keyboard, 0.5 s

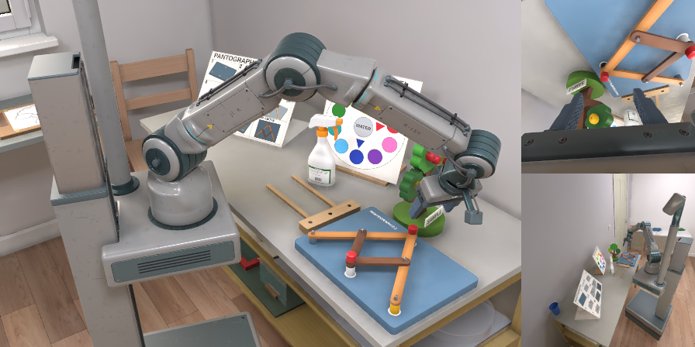R 335 679 953, -13 86 49, -97 0 -25, 70. Camera 852, -2 52 86, 100 4 0

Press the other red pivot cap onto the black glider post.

esc
